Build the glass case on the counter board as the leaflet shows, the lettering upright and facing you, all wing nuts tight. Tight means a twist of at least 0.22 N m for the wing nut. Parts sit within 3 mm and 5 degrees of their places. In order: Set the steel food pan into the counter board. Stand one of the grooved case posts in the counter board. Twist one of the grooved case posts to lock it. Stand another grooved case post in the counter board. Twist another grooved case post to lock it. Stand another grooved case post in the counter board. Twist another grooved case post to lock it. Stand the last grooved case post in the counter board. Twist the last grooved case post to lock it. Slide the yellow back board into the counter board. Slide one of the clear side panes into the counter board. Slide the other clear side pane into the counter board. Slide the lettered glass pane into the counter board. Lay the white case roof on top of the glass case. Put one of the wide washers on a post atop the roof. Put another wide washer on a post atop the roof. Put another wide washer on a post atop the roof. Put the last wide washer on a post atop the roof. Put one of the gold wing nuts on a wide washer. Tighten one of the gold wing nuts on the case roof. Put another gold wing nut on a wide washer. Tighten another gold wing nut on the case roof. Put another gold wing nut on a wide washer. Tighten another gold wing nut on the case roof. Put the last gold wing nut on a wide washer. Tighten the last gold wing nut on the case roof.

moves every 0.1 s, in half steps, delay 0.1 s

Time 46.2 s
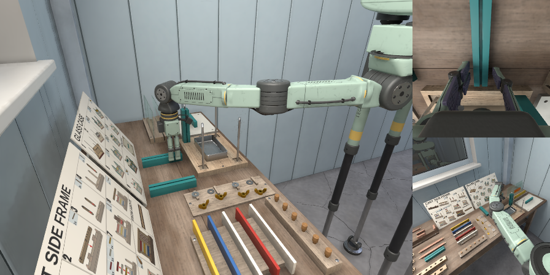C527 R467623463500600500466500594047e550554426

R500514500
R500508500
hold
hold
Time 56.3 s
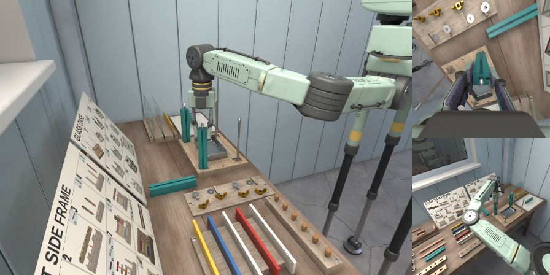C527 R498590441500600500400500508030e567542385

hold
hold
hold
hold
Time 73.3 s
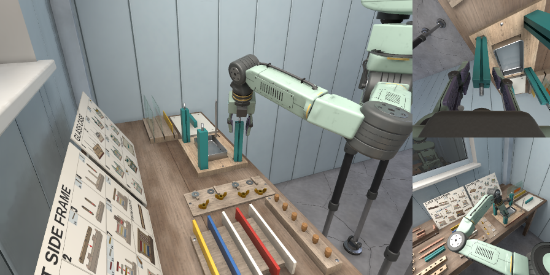C527 R531592454503594534400500508047e588553363

R500488500449500504500
R500492500467500503500
R500496500482500501500
hold
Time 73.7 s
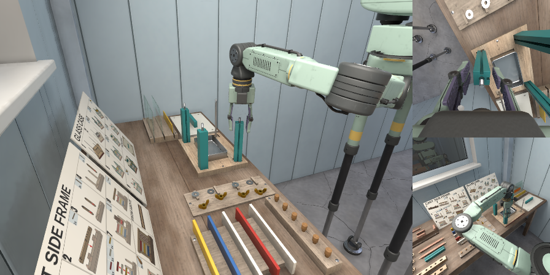C527 R531590454500600502400500508047e577535374

R500500500498500501460
R500500500500500500460
R500500500500500500460
R500500500500500500460
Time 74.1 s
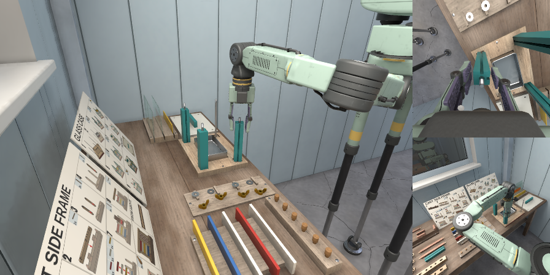C527 R531590454500600500400500508038e577533376

R500500500500500500466
hold
hold
hold
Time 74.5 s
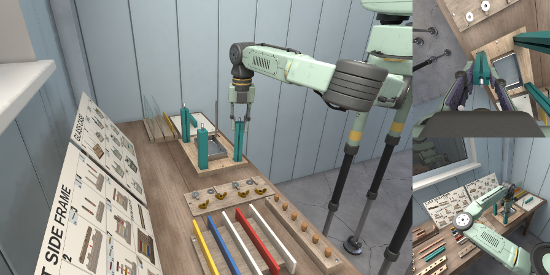C527 R531590454500600500400500508029e577533376

hold
hold
R500498500
R500496500500506500500
R498496501500534500500
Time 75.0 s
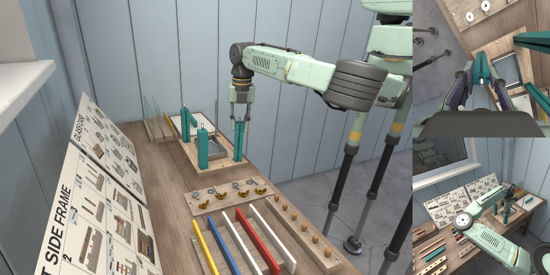C527 R531590454500600500400500508029e577533376

R498498501500566500500e496512500
R500500500500586500500
R500500500500594500500
R501500502500592500500e494520501
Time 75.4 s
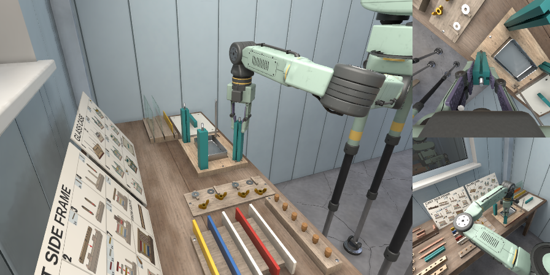C527 R530590454500600500416500554029e576536376

R501500502500590500500
R500500500500572500500
R500500500500550500500
R500500500500526500500
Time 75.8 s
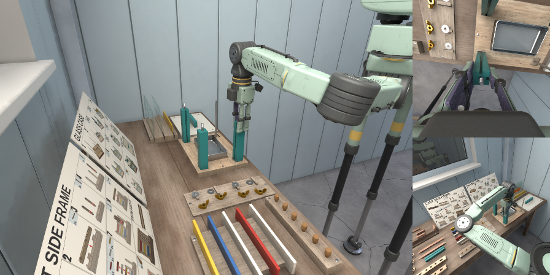C527 R530590454500600500458500591029e575540376

R500500500500510500500
hold
hold
hold
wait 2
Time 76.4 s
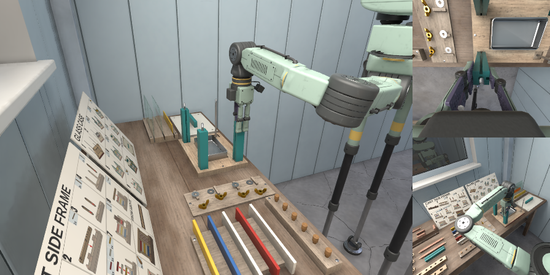C527 R530590454500600500465500594029e574541376

R500498500
R499498498
R499502498
R499504498e502494499
R500506500
R500504500
hold
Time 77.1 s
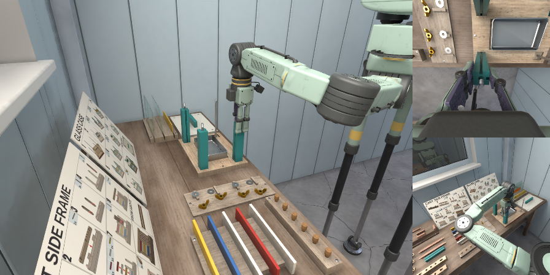C527 R530590454500600500465500594029e575540376

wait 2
R500500500
R501496502
R501494502497500499500
hold
R500502500
R500506500
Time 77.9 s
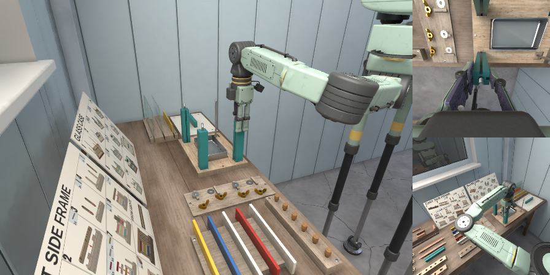C527 R530589454500600499465501594029e574540376

R500506500
R500504500
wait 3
R500500500
R500496500
R500494500
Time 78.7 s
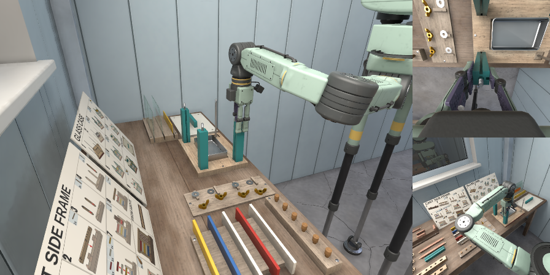C527 R530590454500600499465501594029e574540376

hold
R500502500
R500506500
R501506502
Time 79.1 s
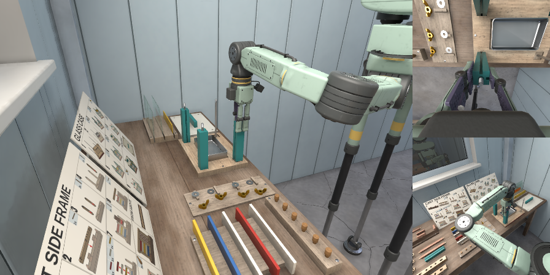C527 R530590454500600499465501594029e574540376

R500504500
R500504500
hold
hold
R501500502
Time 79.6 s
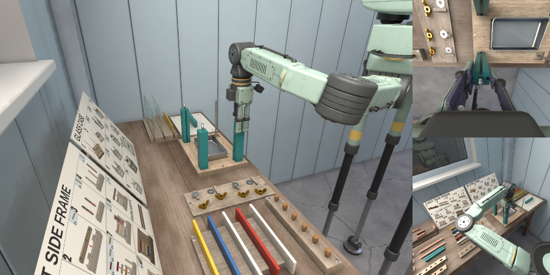C527 R530590454500600499465501594029e574540377

R501496502
R500494500
hold
R498500501
R498506501
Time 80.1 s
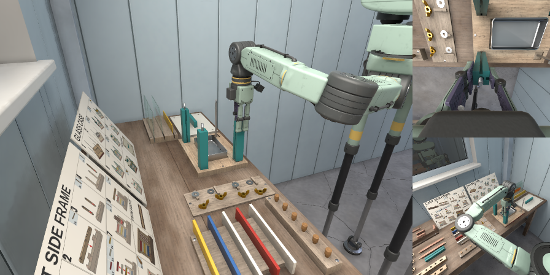C527 R530589454500600499465501594029e574540377

R501506502
R501506502
hold
hold
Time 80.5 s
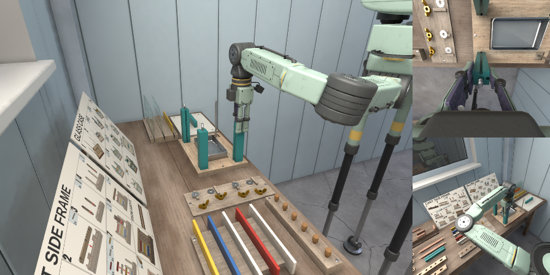C527 R530591454500600499465501594029e574541376

hold
R500502500499500498500
R500504500
R500506500
R501508502499500498518
hold
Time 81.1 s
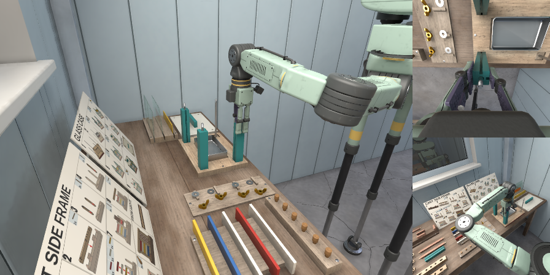C527 R530592454501600499465501594029e574541377

hold
hold
hold
hold
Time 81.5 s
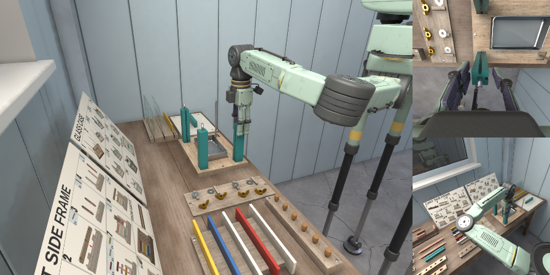C527 R530592454501600499465502594047e573541377

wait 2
R500476500
R501450497500500500492
R501426486500504500500e514454496
R504414467500508500500e534426487
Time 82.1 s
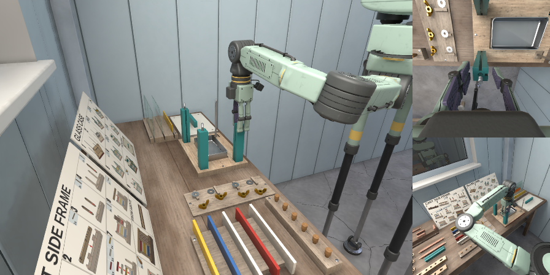C527 R530587454501600499465502594046e573539377

R510424438500514500500e553442467
R515440410500522500500e564474451
R515462391502528499500e578482443
R517472382501530497500e587482442
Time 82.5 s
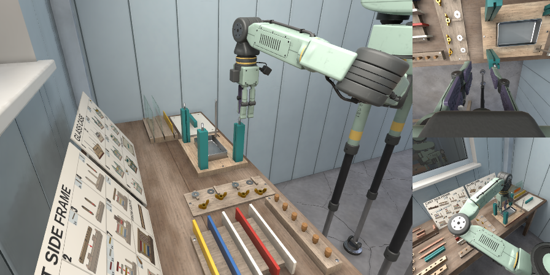C527 R533571442501600499475502597039e583529371

R518482388499528498500e582492450
R516490393498526501500e583488459
R516498393500526500500e578494464
R516498389499526498500e573504467
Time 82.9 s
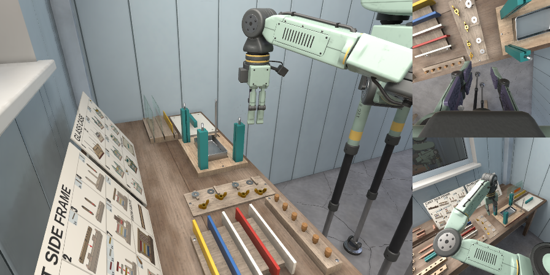C527 R536567419500600499496501600039e601526360

R517500386500526500500e574498473
R517502386498526501500e572502477
R518500383498528501500e567508480
R517500386500528500500e563494489
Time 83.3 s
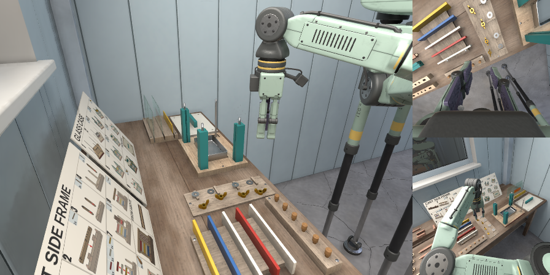C527 R540567398500600499512501599039e618526354

R518500383499528498500e558492492
R518500388497528499500e543508491
R517500386498528501500e541516490
R518500383500528500500e538494498
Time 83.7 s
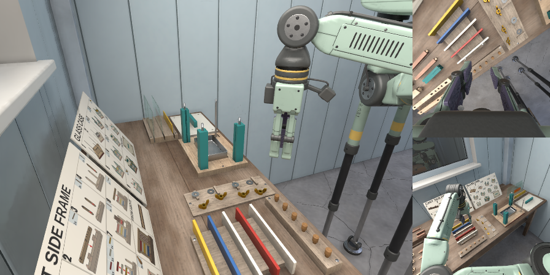C527 R544567374500600500532500595039e629527352

R517500386500528500500e529488502
R517500386498528501500e520502498
R517502386498528501500e511512496
R517502386498528501500e500512496
